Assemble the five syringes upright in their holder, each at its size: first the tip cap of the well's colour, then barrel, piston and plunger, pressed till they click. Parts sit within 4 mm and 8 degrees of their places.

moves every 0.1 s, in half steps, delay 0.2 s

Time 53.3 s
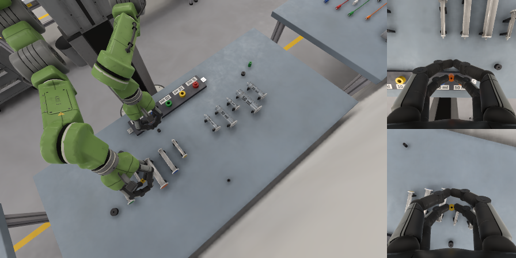C568 R452636261530592477440500420000t518493642i518504642m482511645r482488645e387588337 L450643314507599490421500439000t518508642i518497641m482488645r482512645e439587397

Rt500501500i500500499m500491496r500509496 Lt500493497i500509495m500514493r500486493
Rt500513494i500483491m500477488r500523488 Lt500481491i500525486m500527485r500473485
Rt500522488i500471482m500466479r500534479 Lt500479489i500529483m500532481r500468481
Ri500476486r500533480 Lt500487493i500518489m500529484r500471483
R489498502t500510495i500487493m500474486r500525486 L489502505t500494497i500508496m500520491r500480490
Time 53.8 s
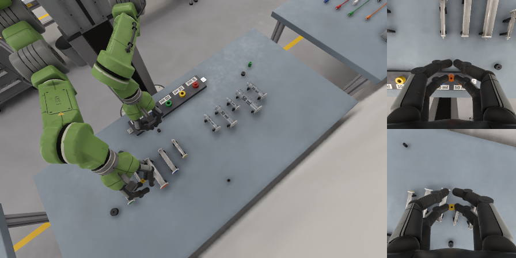C568 R452636261530592477440500420000t518491643i518506642m482512646r482488646e387588337 L450643314507599490421500439000t518508642i518497641m482488645r482512645e439587397

R474498500t500503499i500496499m500483493r500516493 L473508509t500501500i500499501m500510496r500489496
R456502497t500496502i500506503m500493498r500507498 L458522516t500508503i500489505m500501500r500499500
R439506493t500493502i500510504m500497499r500502499 L448538522m500501500
R436508492t500494502 L446544523t500501500i500498501m500507497r500493497
R447506495t500505498i500493497m500484493r500516493 L453536519t500487495i500516492m500521490r500479490
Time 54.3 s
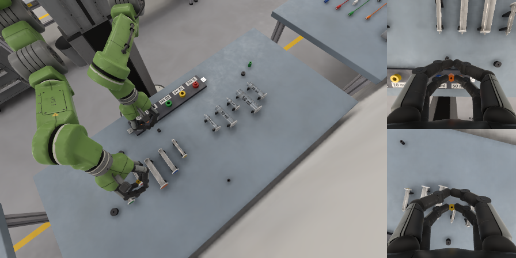C568 R447636260530592477440500420000t518492643i518505642m482512646r482488646e384589338 L445646316507599490421500439000t518511643i518495642m482488645r482512645e438588399

R465504496t500517492i500476487m500472484r500529485 L466524514t500478489i500529482m500532481r500468481
R479502496t500521489i500471483m500466480r500534480 L476514507i500524485
R488500500t500513493i500482489m500470482r500530483 L484508505t500491496i500513493m500523488r500476488
R495498503t500506497i500492496m500479490r500521490 L491504505t500498499i500504499m500514494r500485494
Rt500499500i500501500m500488495r500511495 L496500505t500505502i500494503m500505498r500495498
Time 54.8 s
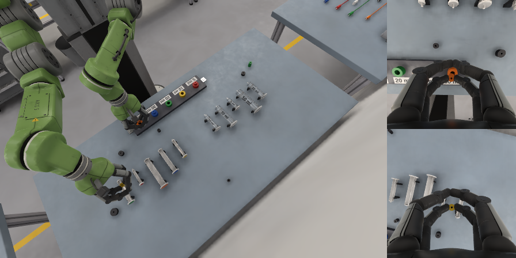C568 R435638258531592477440500420000t518493642i518503641m482511646r482489645e379591339 L434654319508599490421500439000t518507642i518497641m482489645r482511645e434593403

Rt500492502i500510504m500497499r500502499 Lt500508503i500490504m500501500r500499500
Rm500497499 Lm500501500
Rt500499501i500501501m500491497r500509497 Lt500495497i500507496m500514494r500486493
Rt500513495i500483492m500478489r500523489 Lt500482491i500524487m500527486r500473485
Rt500522489i500471482m500467479r500534480 Lt500479489i500528483m500532481r500468481
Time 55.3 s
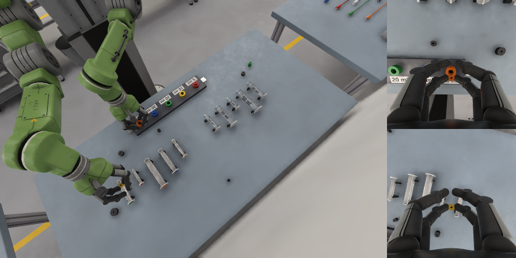C568 R434638258530592477440500420004t518488644i518509643m482512646r482487646e378591339 L433655320507599490421500439007t518514645i518490644m482487645r482513646e434593403

Ri500476485m500467479 Lt500488494i500517490m500528484r500472485
Rt500510495i500486492m500475486r500525486 Lt500495498i500508496m500519491r500481491
Rt500503499i500496499m500484493r500517493 Lt500502501i500498501m500510496r500490497
Rt500496502i500506503m500494498r500507498 Lt500508503i500489504m500501500r500499500
Rt500493503i500510504m500498500r500502500 Li500490504r500499500
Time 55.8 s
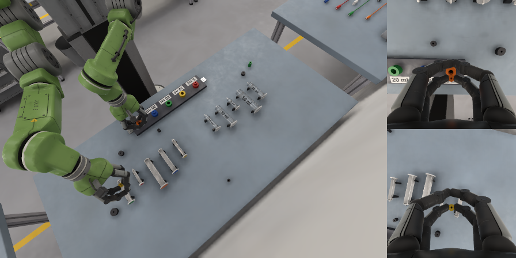C568 R434638258530592477440500420000t518493642i518504641m482511645r482488645e378591339 L433655320507599490421500439000t518508642i518497641m482489645r482512645e434593403

Rt500494502m500497499r500503499 Lt500500499i500500501m500508497r500491497
Rt500506497i500491496m500483492r500517492 Lt500487494i500518491m500522489r500478489
Rt500518490i500475485m500470483r500530483 Lt500478489i500530482m500532480r500468480
Rt500521489i500471482m500466479r500534479 Lt500483492i500523485
Rt500512494i500483490m500471484r500529484 Lt500492496i500512493m500523488r500477488
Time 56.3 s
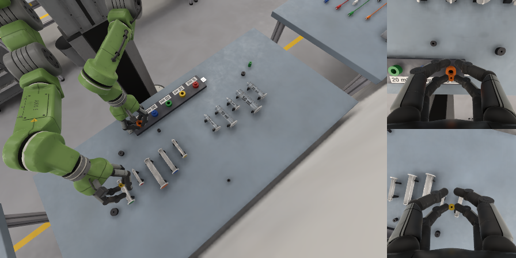C568 R434638258530592477440500420006t518488644i518510644m482512646r482488646e378591339 L433655320507599490421500439000t518509642i518495642m482488645r482512645e434593403

Rt500505497i500492496m500480490r500520490 Lt500499500i500503499m500513495r500487495
Rt500498501i500502501m500489496r500511496 L499500503t500506502i500493503m500504499r500497499
Rt500492503i500510504m500498499r500502499 L501508502t500508503i500490504m500501500r500499500
Rr500503499 L504514502
Rt500501500i500499500m500490496r500510496 L504512502t500493497i500509496m500515493r500484493
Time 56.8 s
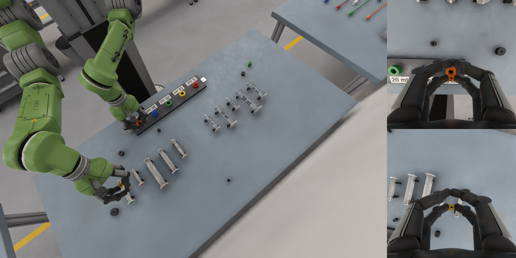C568 R434638258530592477440500420000t518492643i518506642m482512646r482488646e378591339 L433655320507599490421500439001t518511643i518494643m482488646r482513645e434593403

Rt500514494i500482491m500476488r500524488 L501508502t500481491i500525486m500528485r500472485
Rt500522488i500470482m500466479r500534479 L501504502t500479489i500528483m500532481r500468481
Rt500516491i500477486m500467480 L503502501t500489494i500517490m500527485r500473485
Rt500508495i500487493m500476487r500525487 L502500499497500499500t500496498i500507496m500518491r500482491
Rt500501499i500497499m500485493r500516493 L500500500495500496500t500503501i500498501m500509496r500491496
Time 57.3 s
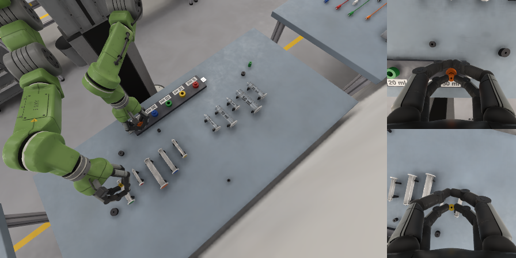C568 R434638258530592477440500420000t518494642i518504641m482511645r482488645e378591339 L433658320507599490421500439000t518507642i518497641m482489645r482511645e434594403

Rt500495502i500507503m500494498r500506498 L499500505487498489500t500509503i500490504m500501500r500499500
Rt500493502i500510504m500498499r500503499 L496502509479498485500i500490504m500501500r500499500
Rt500494502m500497499r500503499 L493502511477500481500t500499500i500500501m500508497r500492497
Rt500507497i500491495m500483492r500517492 L492504514477500481500t500486494i500518491m500522489r500478489
Rt500519491i500475486m500470484r500529484 L494504513479500485500t500478489i500530482m500532481r500468481
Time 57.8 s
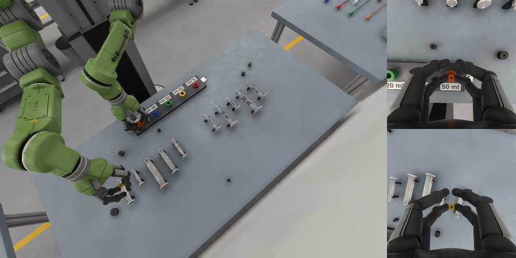C568 R434638258530592477440500420004t518489644i518509643m482512646r482487646e378591339 L433658319514597482422500438009t518515645i518490644m482487646r482513646e433596408

Rt500521489i500472483m500466480r500533480 L496504509484500489500i500523485
Rt500512494i500483491m500471484r500529484 L498502504491500494500t500492496i500512493m500523488r500477488
Rt500505498i500492497m500480491r500520491 L499500503t500499499i500502499m500514494r500487494
Rt500498501i500502502m500490496r500511496 L499498503t500506502i500493503m500504499r500496499
Rt500492503i500510505m500498500r500503500 Lt500508503i500490504m500501500r500499500
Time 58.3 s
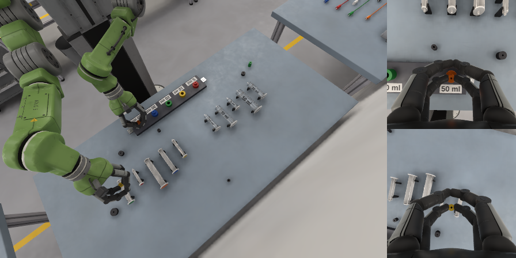C568 R434638258530592477440500420000t518493642i518504641m482511645r482488645e378591339 L432659321526591467421500438000t518508642i518497641m482488645r482511645e432601417

R499498503i500509503r500503499 Lt500505502i500493503m500502499r500497499
Rt500502499i500498499m500489495r500512495 Lt500492497i500510495m500517492r500483492
Rt500515493i500480489m500475487r500525487 Lt500481490i500526485m500529483r500471483
Rt500522488i500471482m500466479r500534479 Lt500480490i500527484m500532481r500468481
Rt500515492i500479487m500468481r500533481 Lt500489495i500515492m500526486r500474486
